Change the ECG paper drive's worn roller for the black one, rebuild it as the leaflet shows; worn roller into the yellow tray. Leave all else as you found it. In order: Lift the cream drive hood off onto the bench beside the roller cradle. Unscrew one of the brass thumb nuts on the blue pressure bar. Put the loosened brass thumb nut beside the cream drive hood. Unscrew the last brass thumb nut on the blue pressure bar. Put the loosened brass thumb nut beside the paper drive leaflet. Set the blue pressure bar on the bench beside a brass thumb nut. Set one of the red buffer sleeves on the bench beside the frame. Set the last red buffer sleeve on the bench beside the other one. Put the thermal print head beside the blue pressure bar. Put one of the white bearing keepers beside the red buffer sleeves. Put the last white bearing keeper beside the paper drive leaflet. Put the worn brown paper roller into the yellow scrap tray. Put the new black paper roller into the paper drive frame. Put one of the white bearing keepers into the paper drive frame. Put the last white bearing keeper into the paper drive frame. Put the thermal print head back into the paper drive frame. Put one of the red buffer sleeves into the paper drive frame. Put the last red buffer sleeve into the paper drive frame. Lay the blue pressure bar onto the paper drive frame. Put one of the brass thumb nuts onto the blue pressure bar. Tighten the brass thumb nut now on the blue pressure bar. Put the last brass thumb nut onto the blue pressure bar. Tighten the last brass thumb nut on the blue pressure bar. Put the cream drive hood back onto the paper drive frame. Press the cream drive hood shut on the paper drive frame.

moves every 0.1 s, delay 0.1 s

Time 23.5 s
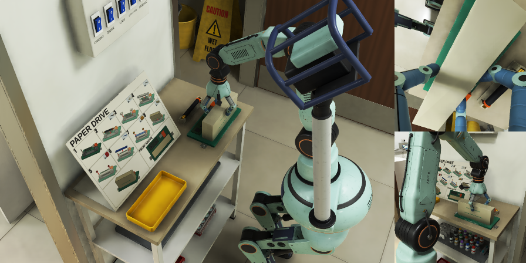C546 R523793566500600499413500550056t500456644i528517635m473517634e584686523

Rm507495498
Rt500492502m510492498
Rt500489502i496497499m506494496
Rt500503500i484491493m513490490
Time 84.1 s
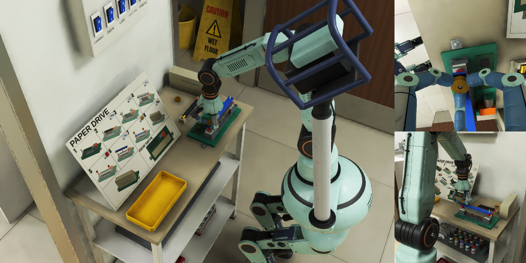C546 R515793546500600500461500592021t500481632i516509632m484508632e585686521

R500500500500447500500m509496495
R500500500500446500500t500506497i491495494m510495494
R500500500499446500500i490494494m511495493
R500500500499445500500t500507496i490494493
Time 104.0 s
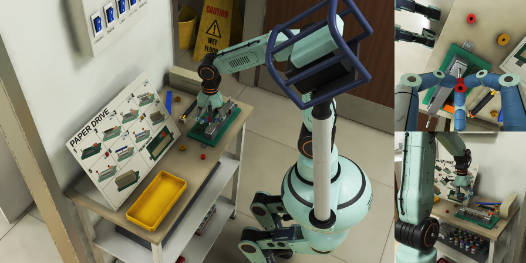C546 R514785544500600500414500550013t500486631i513507631m487507632e588685520

R480504455
R477516448
R478526450t500503498i496497497m504498497
R480537455i495496497m505497497
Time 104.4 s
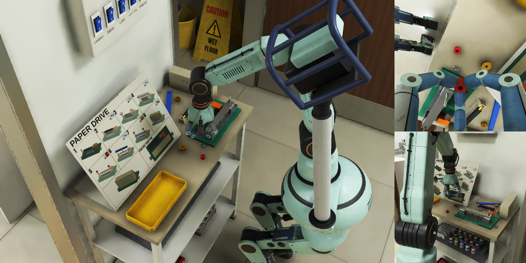C546 R505789524500600501414500550013t500486631i513507631m487507632e584686520

R483543463t500504498
R490544476m505497497
R496539489
R499529497
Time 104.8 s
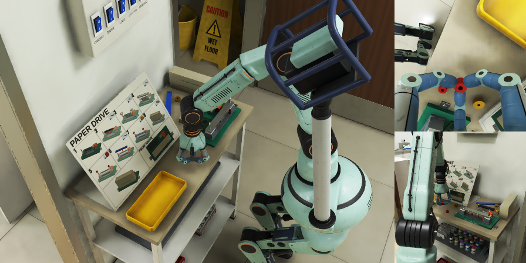C546 R499806511501600500414500550013t500486631i513507632m487507631e569691518

R500517500
R501508500t500503498i496497497m504498497
Rt500502499i497498498m503499498
hold
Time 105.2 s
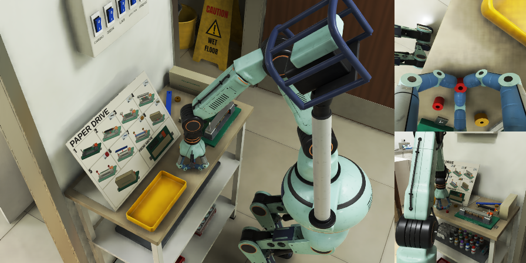C546 R499813510500600500414500550013t500486631i513507632m487507631e564694517

hold
Rt500501499i498499499m501499499
R500499500t500500499i499500500m500499500
Rt500498500i502501500m498501500
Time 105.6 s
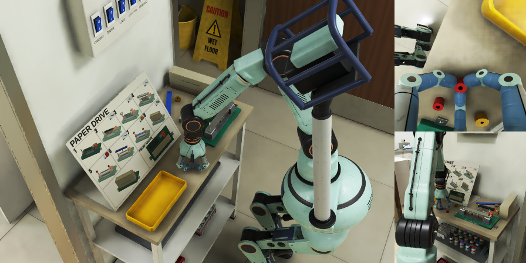C546 R499813510500600500414500550014t500485631i513507632m487507632e564694517

R500498500t500496500i504502500m497502500
R500491500t500489502i510505500m491506500
R500481502t500485502i513508501m488508501
R503469508m490506501
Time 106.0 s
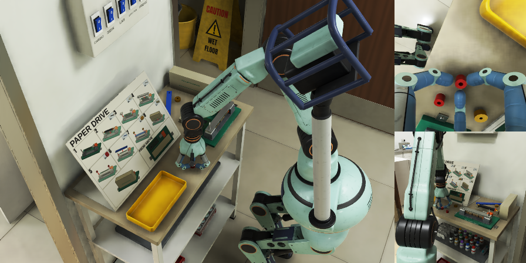C546 R499810510500600500413500550029t500477633i520511632m481511632e565693517

R507460516t500494500i505504500
R513461529
R518466541
R521475547
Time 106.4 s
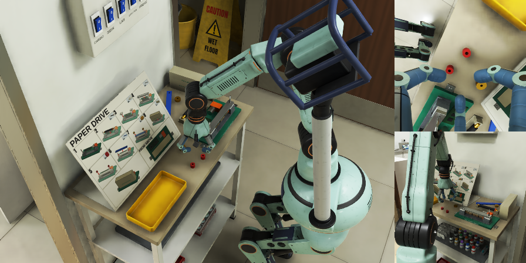C546 R503794520499600499413500550047t500468633i527516632m473515633e577688519

R523482551
R524489553
R524494555
R524500555
